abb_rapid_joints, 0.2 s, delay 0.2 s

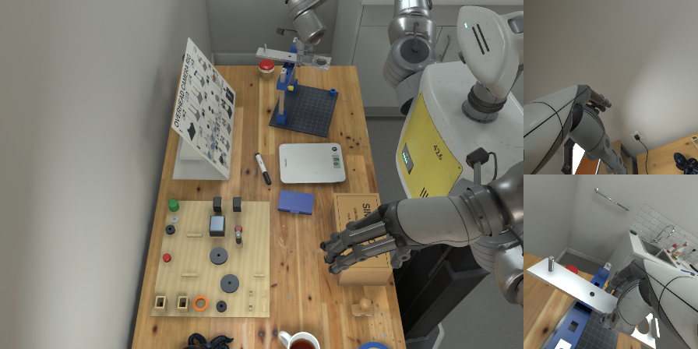R joints 85 126 -114 123 -121 81 -43, 251 -642 242, 11 -5 -99, -42 -91 0, 34, tips 14 24 134, 26 74 135, 7 74 135, -11 46 60. L joints 64 109 1 132 -86 85 -123, 385 287 659, 49 3 -87, -87 -1 -49, 104, tips 9 10 133, 25 -112 135, 6 -113 135, -11 -113 131. Torso joints 921. Base. Camera 571 541 1229, -9 -58 -81, -99 16 0
T_ROB_R: MoveAbsJ [84.6,126.4,-114.1,123.4,-120.9,80.6,-42.7], vmax, fine, tool0;
T_ROB_R: g_MoveTo 34.1;
T_ROB_R: Set_thumb [14.2,23.8,133.8];
T_ROB_R: Set_index [25.9,74.0,135.2];
T_ROB_R: Set_middle [6.9,74.2,135.1];
T_ROB_R: Set_ring [-10.8,46.2,60.1];
T_ROB_L: MoveAbsJ [64.3,108.5,1.3,132.3,-86.2,84.9,-122.7], vmax, fine, tool0;
T_ROB_L: g_MoveTo 103.7;
T_ROB_L: Set_thumb [8.8,10.0,133.1];
T_ROB_L: Set_index [24.9,-112.4,134.9];
T_ROB_L: Set_middle [6.5,-112.6,135.3];
T_ROB_L: Set_ring [-11.3,-113.2,131.3];
Set_torso [920.9];
Set_base [0.0,0.0,0.0];

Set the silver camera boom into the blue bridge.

T_ROB_R: MoveAbsJ [83.9,125.3,-115.2,123.2,-121.7,79.4,-41.1], vmax, fine, tool0;
T_ROB_R: g_MoveTo 19.0;
T_ROB_R: Set_thumb [12.2,53.8,124.8];
T_ROB_R: Set_index [24.2,58.5,130.6];
T_ROB_R: Set_middle [6.4,60.0,129.5];
T_ROB_R: Set_ring [-10.7,45.7,60.3];
T_ROB_L: MoveAbsJ [63.8,107.9,2.1,132.3,-86.3,85.6,-122.7], vmax, fine, tool0;
